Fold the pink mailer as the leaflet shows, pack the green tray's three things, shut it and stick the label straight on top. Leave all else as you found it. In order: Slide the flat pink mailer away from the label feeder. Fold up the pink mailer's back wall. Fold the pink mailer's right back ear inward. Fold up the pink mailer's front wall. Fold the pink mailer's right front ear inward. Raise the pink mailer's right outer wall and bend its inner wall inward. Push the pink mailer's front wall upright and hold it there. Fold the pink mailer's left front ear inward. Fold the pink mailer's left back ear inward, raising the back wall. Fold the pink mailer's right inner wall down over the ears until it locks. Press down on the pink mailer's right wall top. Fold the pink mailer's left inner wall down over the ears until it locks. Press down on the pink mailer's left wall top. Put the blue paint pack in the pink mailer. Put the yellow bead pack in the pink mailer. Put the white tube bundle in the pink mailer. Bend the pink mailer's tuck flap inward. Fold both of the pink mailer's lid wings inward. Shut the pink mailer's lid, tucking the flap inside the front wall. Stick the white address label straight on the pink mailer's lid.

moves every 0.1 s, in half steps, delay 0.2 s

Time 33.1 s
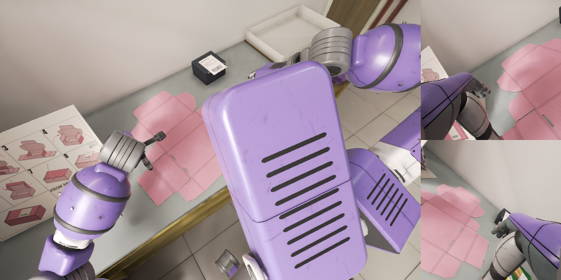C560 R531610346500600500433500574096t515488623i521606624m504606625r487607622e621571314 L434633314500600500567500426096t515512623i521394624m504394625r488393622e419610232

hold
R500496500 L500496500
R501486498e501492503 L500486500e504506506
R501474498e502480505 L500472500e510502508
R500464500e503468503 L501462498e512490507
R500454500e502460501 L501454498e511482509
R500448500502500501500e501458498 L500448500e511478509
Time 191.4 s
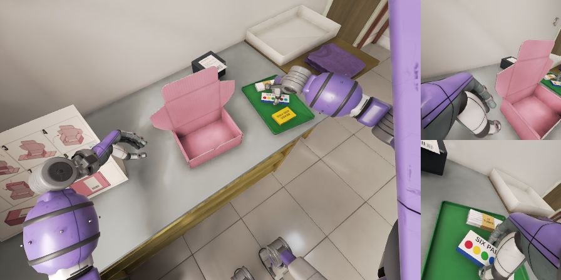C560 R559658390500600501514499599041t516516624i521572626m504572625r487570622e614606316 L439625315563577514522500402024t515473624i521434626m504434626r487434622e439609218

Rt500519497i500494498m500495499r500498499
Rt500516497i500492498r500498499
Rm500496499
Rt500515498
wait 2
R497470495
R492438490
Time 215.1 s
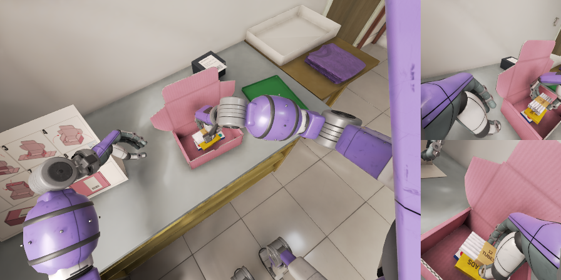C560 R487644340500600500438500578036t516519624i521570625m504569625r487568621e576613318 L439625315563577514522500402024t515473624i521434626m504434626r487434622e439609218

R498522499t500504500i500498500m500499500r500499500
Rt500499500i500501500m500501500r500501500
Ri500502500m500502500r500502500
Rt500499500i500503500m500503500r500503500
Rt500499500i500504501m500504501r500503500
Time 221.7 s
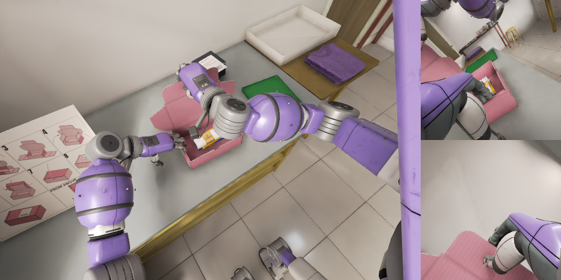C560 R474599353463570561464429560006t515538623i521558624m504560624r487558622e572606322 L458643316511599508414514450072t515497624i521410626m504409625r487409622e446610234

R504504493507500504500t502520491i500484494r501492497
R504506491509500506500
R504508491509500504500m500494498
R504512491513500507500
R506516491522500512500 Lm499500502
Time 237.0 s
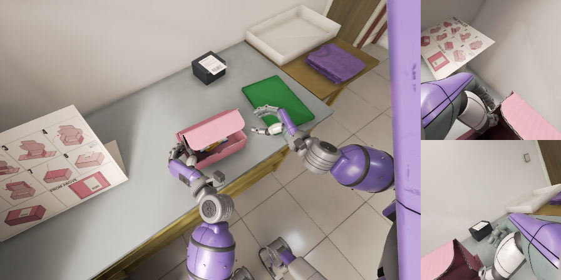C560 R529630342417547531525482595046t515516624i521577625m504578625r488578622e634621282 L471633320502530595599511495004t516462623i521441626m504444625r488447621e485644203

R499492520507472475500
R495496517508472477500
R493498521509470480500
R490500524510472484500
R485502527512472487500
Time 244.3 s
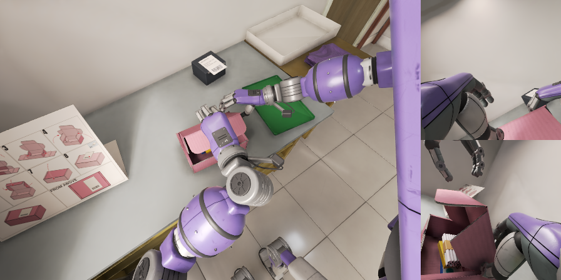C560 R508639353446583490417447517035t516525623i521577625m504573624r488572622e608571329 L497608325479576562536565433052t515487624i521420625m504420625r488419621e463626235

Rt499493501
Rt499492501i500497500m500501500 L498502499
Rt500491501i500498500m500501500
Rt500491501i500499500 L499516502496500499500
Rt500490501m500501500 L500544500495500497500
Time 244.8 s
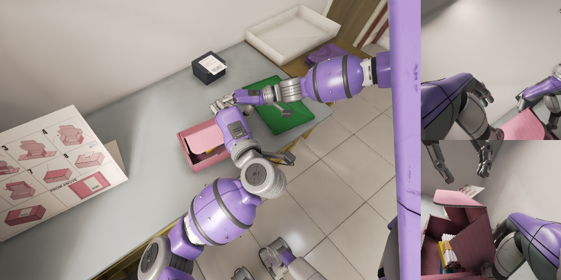C560 R507639353445583490417447517038t515524623i521577625m504576625r488572622e608571329 L503609327476576560529565429052t515487624i521420625m504420625r488419621e467624242

Rt499490501 L497558505493500496500
Rm500501500 L493548513491500496500
Ri501499500 L491536520490500497500
L490528522494500498500
L490520522t500501500e495496505
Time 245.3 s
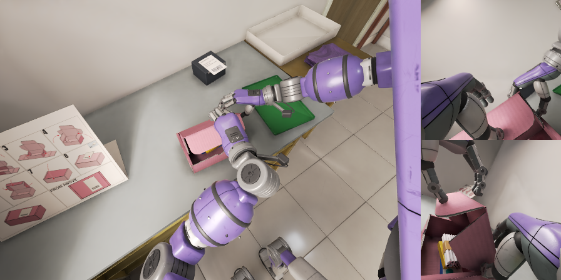C560 R507639353445583490417447516039t515523623i520577625m504577625r488572622e608571329 L502619329478581555530559425051t515486624i521420625m504420625r488419621e467626238

L491516518499500498500e495494505
L496524507t500498500i500501500m500501500r500503500
L503542490494500498500t501490499i500505499m500503499
L506548483t501488499i500506499r500506500
Rt500490501 L505534489500500500500t500494500i500504500
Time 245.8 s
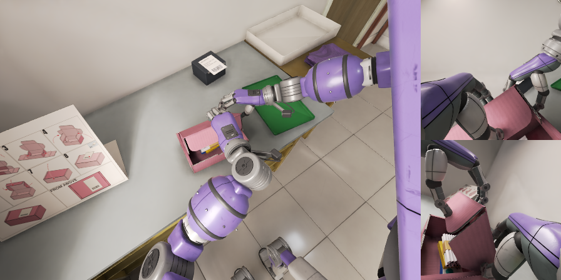C560 R507639353445583490417447516039t515523623i521577625m504578625r488572622e608571329 L500626332479583552531556424050t515486624i521420625m504420625r488420621e467626239

Rt500492501i500501500r500506500 L504526493502500501500t500498500
Rt501490502 L502526492504500501500i500504500m500502500r500501500
Rt500489502 L502522494t500495499i500506499m500504500
Rt500487502 Lm500503500
Rt501485502 Li500504500
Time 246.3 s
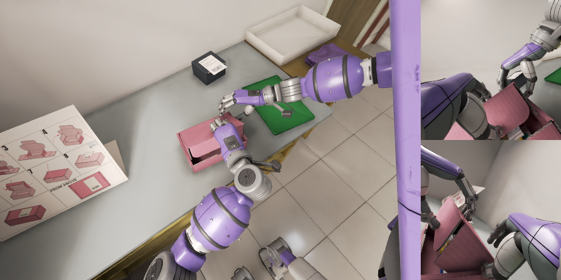C560 R508639353446583490417447516039t515524623i521577625m504578625r488577622e608571329 L502633329479582553531557424044t515482624i521422625m504422625r488424621e468630233

Rt501484502
Rt501483502
Rt501482501 L500510500i500504500
Rt501480501 L502516494496500499500
Rt501479501 L503518490494500498500t500498500i500502500m500501500
Rt501478500 L503514488494500498500t500501500i500499500m500499500e499500498
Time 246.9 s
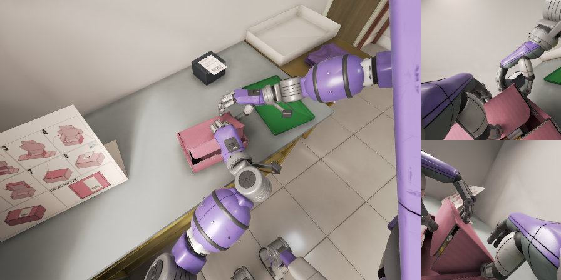C560 R507639353445583490417447516040t515522624i521577625m504578625r488578622e607570329 L502634328479582554531558424042t515480624i521423625m504423625r488424621e468630232

Rt501477500 L505510489494498498500r500499500e498500499
Rt500477500 L505508489494500498500t500501500
L508514486i500501500r500499500
Rt498477499 L509524482t500502500i500500499m500500499r500499500
L509530482t500503500i500499500m500499500r500497500
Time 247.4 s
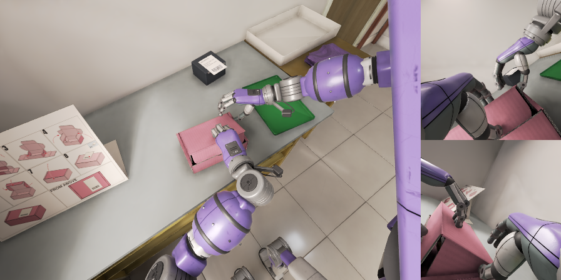C560 R507638353445583490417447516043t517519624i521577625m504578625r488578622e608570329 L503636325480584550532554422045t515481624i521420625m504421625r488423622e468631231

Rt497477499 L508536484r500498500
Rt496477499 L505536489m500501500
Rt496478499 L503528495i500502500
Rt495479499 L501520498m500503499
L500516500i500502500
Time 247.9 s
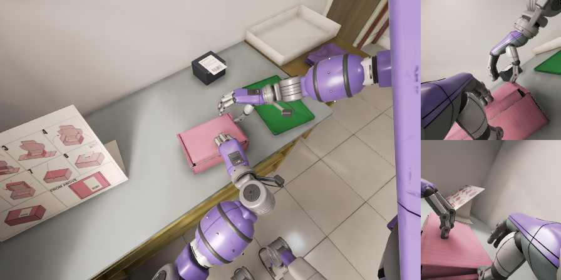C560 R507638353445583490417447516046t517517624i521577625m504578625r488578622e607570329 L505644321480584550531554422051t515484624i521418625m504417625r488421622e469634226

Rt495481499 L500512500m500504499
Rt495482499 Li499502500
Lm500504500
Rt495483499
Rt494484499 Li500502499m500504500
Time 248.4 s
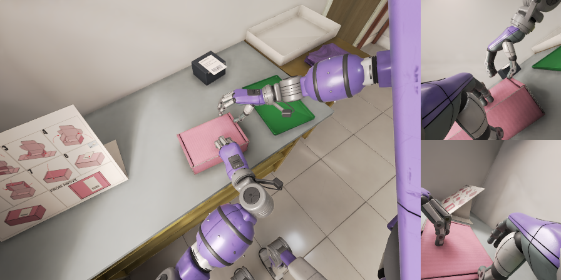C560 R507638353446583490417447516046t517517623i521577625m504578625r488578622e607570329 L505647320480584550531554422051t515484624i521419625m504418624r488421622e469634225

Rt494485500
Rt494486500 Lm500504500
Rt494487500 Li500499501
Rt494488500
Rt495489500
Rt494489500
Lm501504499
Rt494489500
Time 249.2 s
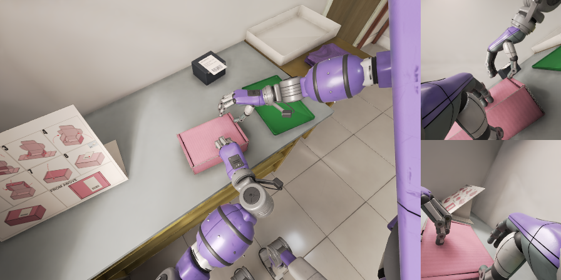C560 R507639352446583490416448516044t516518622i521577625m504578625r488578622e608570329 L505647320480584550531554422050t515484624i520420626m504419625r488421622e469634225

hold
Rt494490500
Rt494490501 Lm500503500
Rt494491501
Lm499502500
Rt494491501
R501510504t494492501
R501506504
R501502504t493492501
R501494504t494493501
R503486503 L500488500m500501500e496494509
R501478502t498496500 L501458496e495490519
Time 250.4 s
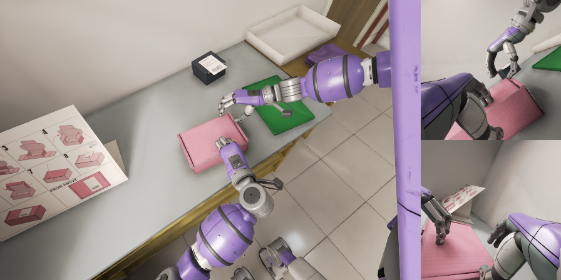C560 R507639352446583490416448517044t515518622i521577625m504578625r488578622e608570329 L505647321480584550531554422049t515484624i520420626m504420625r488421622e469634225

R509468506t502501501 L497438495496504499500t500496501i501505500m500499501r500505500e485484519
R528458520t504503502e525476490 L486446498493518496500i501510500e463472509
R538462530501506502500t504506502i500495500m500495500r500495500e537490485 L470462503491528496500t500496500i500505499m500499500r500505500
R531480533504520509500t503510501i500489500m500490500r500489500e549522480 L454470503488532497500t500495500i500506500m500499500r500505500
R521496530507528514500t501512500i500488500m500488500r500488500 L443476504488532497500t500498500i500502500m500501500
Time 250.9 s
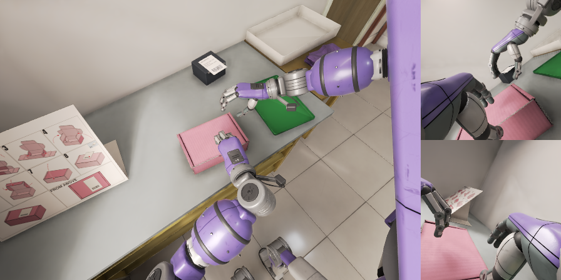C560 R510631355446583490416448517049t512514623i521577625m504578625r488578622e611566328 L504637320484586548527551418044t515482625i521424626m504420625r488424622e465631228

R520504534511532515500t501511500i500495500m500495500r500494500 L437480504488532497500t500489498i500507499m500504500
R515502539513532514500t500504500i500497500m500496500r500497500 L435482504488530499500t500498500i500501500
R512504542512532511500t500503500 L439490503488530499500m500505500
R507502543512530511500t500505499i499495499m500497500e517572475 L448494503490528499500m500505500
R505502543512528509500t500501500i500499500m501500500e506570477 L458498502489526501500m500505500
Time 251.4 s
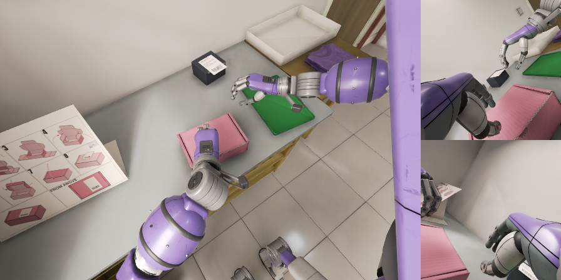C560 R516629365437577510428438531024t515527624i521566626m504567625r488567622e623577321 L490631321498591541503541409030t515473624i521432625m504423625r488429622e445616222

R502504542510526509500m500501500 L468500502489526501500m500502500
R498506547512526509500t500499500m500501500 L468500502489526503500m500502500
R494508556514530510500i500501500 L464502503486530505500
R488506563516534508500 L462500503486532505500
R481508565517534506500 L462498503486532507500
